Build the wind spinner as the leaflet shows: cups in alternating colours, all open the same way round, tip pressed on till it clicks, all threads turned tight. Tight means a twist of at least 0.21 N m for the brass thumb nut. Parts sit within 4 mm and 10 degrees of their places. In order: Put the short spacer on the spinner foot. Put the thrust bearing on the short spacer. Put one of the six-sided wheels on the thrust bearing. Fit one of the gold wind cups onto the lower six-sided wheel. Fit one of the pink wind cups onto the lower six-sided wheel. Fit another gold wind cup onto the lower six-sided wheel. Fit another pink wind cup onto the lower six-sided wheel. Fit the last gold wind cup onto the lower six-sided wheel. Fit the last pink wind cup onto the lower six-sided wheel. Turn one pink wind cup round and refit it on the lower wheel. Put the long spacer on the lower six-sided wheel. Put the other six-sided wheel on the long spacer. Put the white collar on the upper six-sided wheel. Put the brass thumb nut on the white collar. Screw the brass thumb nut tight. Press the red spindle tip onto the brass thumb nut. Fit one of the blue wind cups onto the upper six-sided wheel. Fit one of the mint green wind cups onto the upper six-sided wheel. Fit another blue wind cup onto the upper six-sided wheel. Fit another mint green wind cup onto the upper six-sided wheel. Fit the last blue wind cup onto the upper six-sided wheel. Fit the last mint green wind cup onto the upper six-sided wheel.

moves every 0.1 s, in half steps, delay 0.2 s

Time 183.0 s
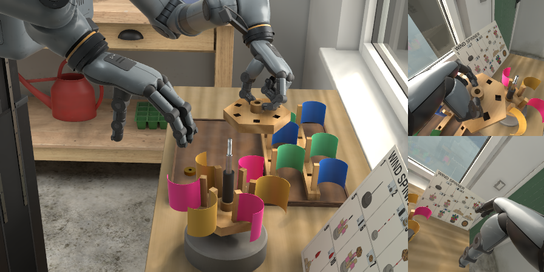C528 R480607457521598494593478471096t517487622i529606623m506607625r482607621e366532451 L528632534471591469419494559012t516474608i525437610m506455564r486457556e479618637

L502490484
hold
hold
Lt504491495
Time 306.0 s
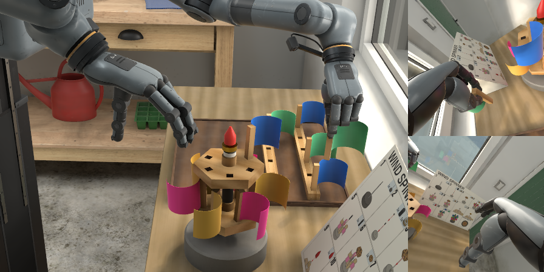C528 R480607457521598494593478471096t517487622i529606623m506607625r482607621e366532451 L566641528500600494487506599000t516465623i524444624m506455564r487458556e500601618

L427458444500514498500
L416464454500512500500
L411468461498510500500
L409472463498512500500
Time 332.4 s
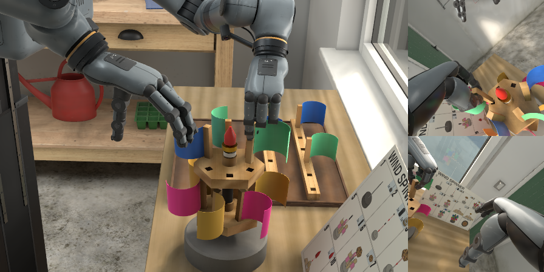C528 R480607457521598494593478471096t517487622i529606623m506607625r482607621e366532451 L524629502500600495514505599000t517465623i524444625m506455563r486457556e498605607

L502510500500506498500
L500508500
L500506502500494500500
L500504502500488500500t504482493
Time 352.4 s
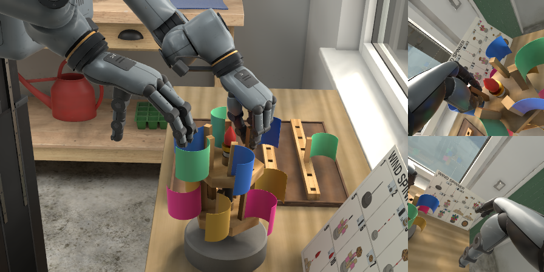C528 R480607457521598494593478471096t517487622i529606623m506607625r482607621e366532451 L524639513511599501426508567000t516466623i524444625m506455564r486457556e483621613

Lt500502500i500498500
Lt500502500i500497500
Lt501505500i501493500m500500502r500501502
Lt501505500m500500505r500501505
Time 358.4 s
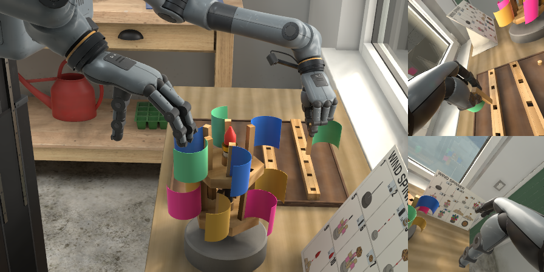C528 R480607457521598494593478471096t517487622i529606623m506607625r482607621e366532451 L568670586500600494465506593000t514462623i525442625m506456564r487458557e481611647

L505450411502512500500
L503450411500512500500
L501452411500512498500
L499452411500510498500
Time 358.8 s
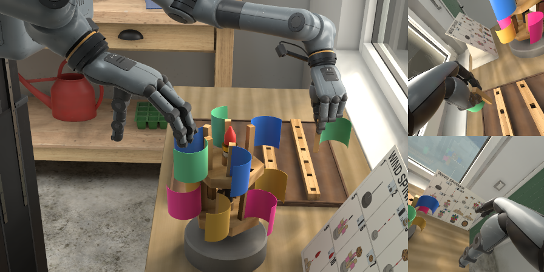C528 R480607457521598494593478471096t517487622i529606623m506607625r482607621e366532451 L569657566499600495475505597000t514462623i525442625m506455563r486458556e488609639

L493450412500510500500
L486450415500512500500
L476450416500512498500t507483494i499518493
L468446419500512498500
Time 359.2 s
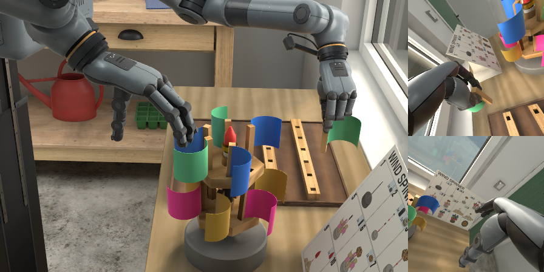C528 R480607457521598494593478471096t517487622i529606623m506607625r482607621e366532451 L568647547499600495483505598000t514462623i525442625m506455563r486458556e495606628

L459446424498512500500
L451448429498512500500
L444450434500512500500
L438450439500512500500
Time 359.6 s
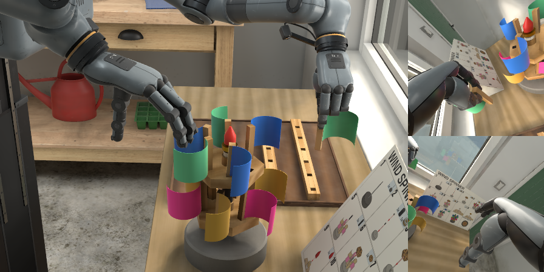C528 R480607457521598494593478471096t517487622i529606623m506607625r482607621e366532451 L560635529499600494492506600000t516463623i524442625m506455563r486458556e499603619

L431452444500512500500
L427456448500512500500
L423460449500512500500
L421468447500512500500
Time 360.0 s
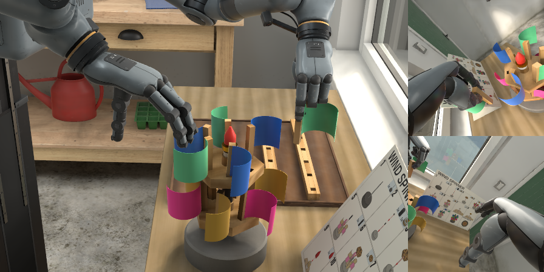C528 R480607457521598494593478471096t517487622i529606623m506607625r482607621e366532451 L545624516499600495501505600000t516463623i524442625m506455563r486458556e500602614

L423494449500514500500
L430518452500514500500
L452538470498510500500
L476546487498506500500
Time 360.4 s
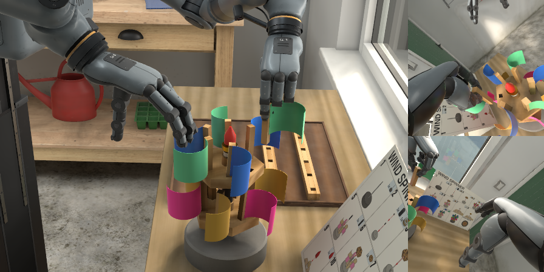C528 R480607457521598494593478471096t517487622i529606623m506607625r482607621e366532451 L530620506499600495510505599000t516463623i524442625m506455563r486458556e500602608

L494532497
hold
hold
hold
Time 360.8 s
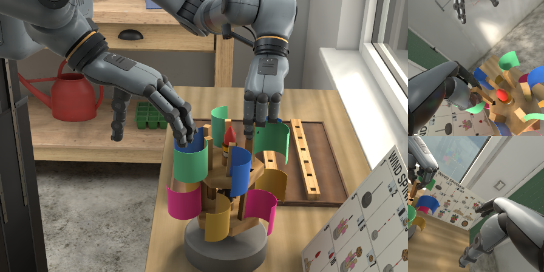C528 R480607457521598494593478471096t517487622i529606623m506607625r482607621e366532451 L523628501499600495515505599000t516463623i524442625m506455563r486458556e497606606

L500506502498500502500
L502512504495502505500
L503514506493502505500
L502512504495502505500
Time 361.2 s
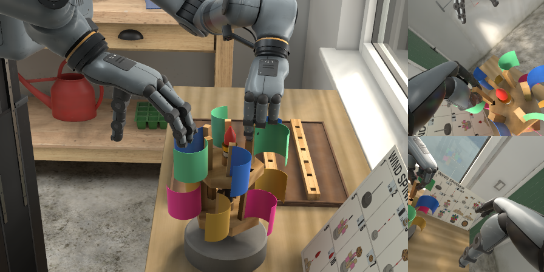C528 R480607457521598494593478471096t517487622i529606623m506607625r482607621e366532451 L523629501498600494515507599000t516463623i524442625m506455563r486458556e497606607

L500510502
L500508500498498500500
L498506500500492500500
L498504500500488500500
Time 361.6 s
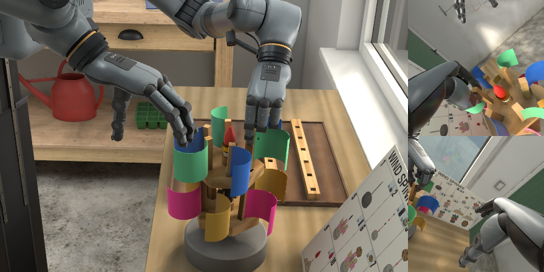C528 R480607457521598494593478471096t517487622i529606623m506607625r482607621e366532451 L524631502495599490516510598000t516463623i524442625m506455563r486458556e496608608

L500504500500488500500
L500504502500488500500
L500508502500496500500
L500512500500506500500
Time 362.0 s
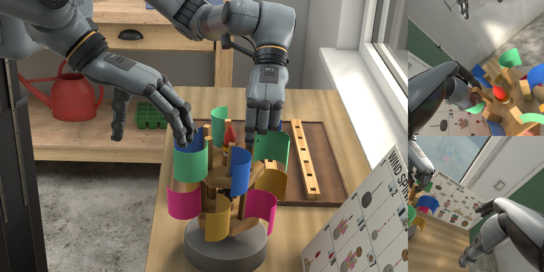C528 R480607457521598494593478471096t517487622i529606623m506607625r482607621e366532451 L524632502496599490508511599000t516463623i524442625m506455563r486458556e495610609

L500514498500508500500
L500514500500506500500i499519492
L500508500
hold
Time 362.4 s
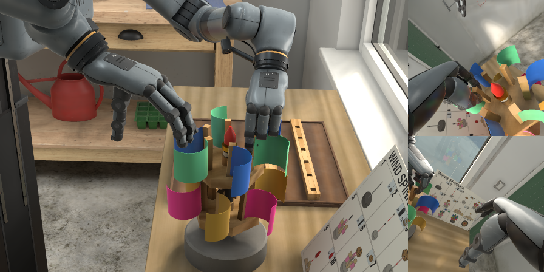C528 R480607457521598494593478471096t517487622i529606623m506607625r482607621e366532451 L524635502496599490510511599000t516463623i524442625m506455563r486458556e494610609

hold
hold
Lt503491497i499510496
Lt501500500i500501500
Lt500501500i500499500
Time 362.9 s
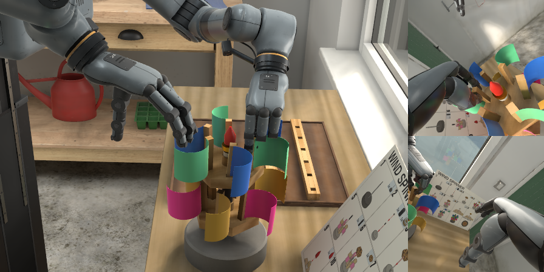C528 R480607457521598494593478471096t517487622i529606623m506607625r482607621e366532451 L524636502496599490511511599000t516463623i524442625m506455563r486458556e494610609

Lt500501500i500498500
Lt500502500i500498500
Lt500502500i500498500
Lt501508500i501494500m500501504r500501504
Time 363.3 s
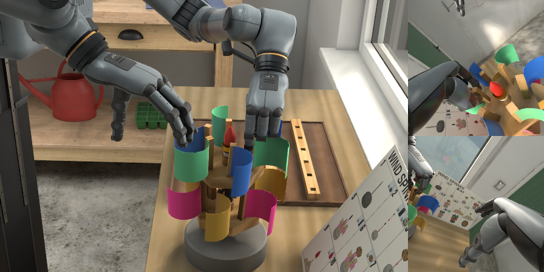C528 R480607457521598494593478471096t517487622i529606623m506607625r482607621e366532451 L524636502496599490511511599001t516465624i525440625m506455563r486458556e494610609

Lt501507500i500496500m500500506r500501505
Lm500499507r500501505
Lm500500506r500501506
Lm500501505r500501505
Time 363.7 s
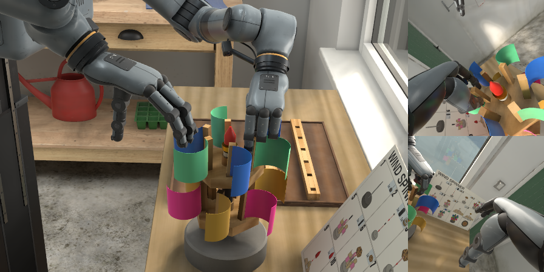C528 R480607457521598494593478471096t517487622i529606623m506607625r482607621e366532451 L524636502495599490511511599009t516471624i525435625m506456567r487459559e494610609

Lr500501504
L500496500m500500502r500500502
L500486500
L500472502
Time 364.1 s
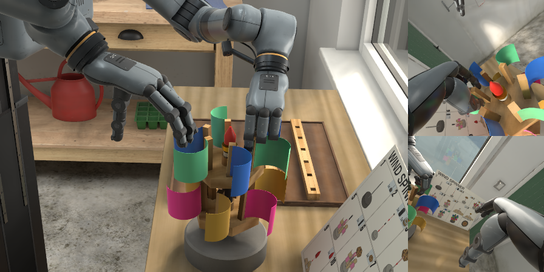C528 R480607457521598494593478471096t517487622i529606623m506607625r482607621e366532451 L524636502496599490511511599011t516473623i525435625m506456574r487460566e494610609

L500460502
L493450511t500505500i500495500
L485440526t500511500i501489500
L475438545t500513500i501487500
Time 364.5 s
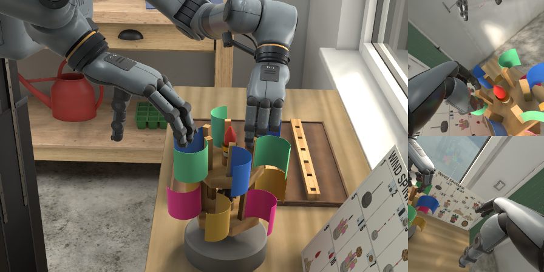C528 R480607457521598494593478471096t517487622i529606623m506607625r482607621e366532451 L524631502496599490511511599011t516473624i525435625m506456575r487460567e495609609

L465442563
L458444572
L459444574
L464450565
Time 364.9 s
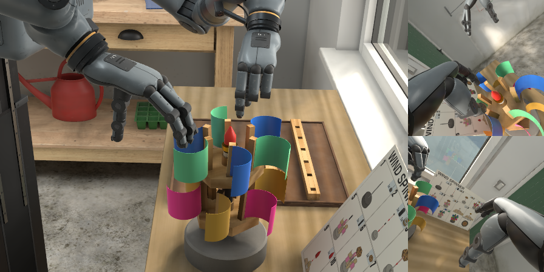C528 R480607457521598494593478471096t517487622i529606623m506607625r482607621e366532451 L519617511496599489511511599030t516485624i526422625m506456575r487460567e496607616

L470462552
L482476534
L492490515
hold
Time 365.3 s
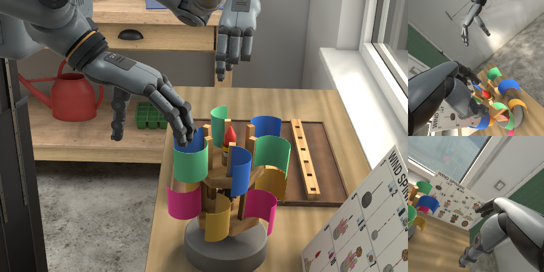C528 R480607457521598494593478471096t517487622i529606623m506607625r482607621e366532451 L511606525496599489511511599032t516487624i526421625m506456575r487460567e494607627

hold
hold
hold
hold
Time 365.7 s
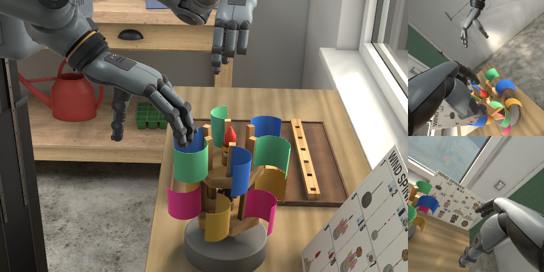C528 R480607457521598494593478471096t517487622i529606623m506607625r482607621e366532451 L510605527496599490511511599032t516487624i526421625m506456575r487460567e494607629

hold
hold
hold
hold
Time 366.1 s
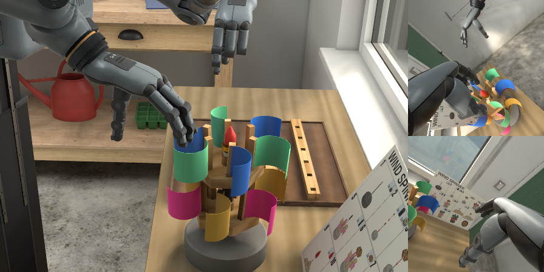C528 R480607457521598494593478471096t517487622i529606623m506607625r482607621e366532451 L509605527496599490511511599032t516487624i526421625m506456575r487460567e494607629

hold
hold
hold
hold
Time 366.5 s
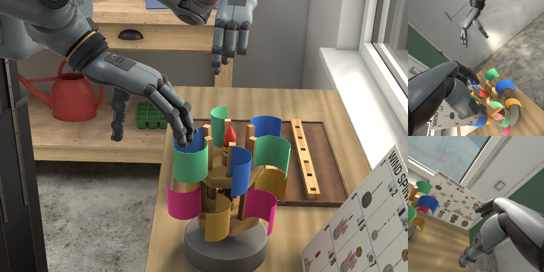C528 R480607457521598494593478471096t517487622i529606623m506607625r482607621e366532451 L510605527496599490511511599032t516487624i526421625m506456575r487460567e494607629

done
